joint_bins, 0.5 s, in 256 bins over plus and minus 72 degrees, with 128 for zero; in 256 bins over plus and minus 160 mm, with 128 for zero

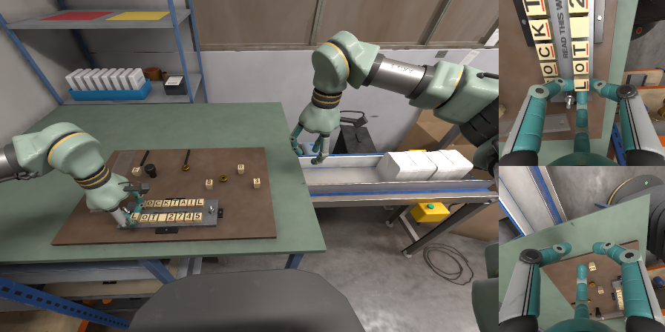R joints 100 38 -89 98 -122 119 69, 510 -197 1064, 0 0 -100, -65 76 0, 38, tips 0 -27 147, 24 14 147, -23 13 147. L joints 96 63 -103 121 -118 96 -126, 407 300 953, -1 -5 -100, -90 -44 3, 14, tips 0 20 146, 17 -11 146, -5 -3 146. Torso joints 389. Base. Head -3 45. Camera 107 -4 1426, 71 -4 -71, -6 -100 0

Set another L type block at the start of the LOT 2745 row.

128 128 128 128 128 128 128 69 128 128 128 128 128 128 128 128 128 127 128 128 128 128 127 128 0 128 128 128 128 128 128 128 128 128 128 128 128 128 128 128
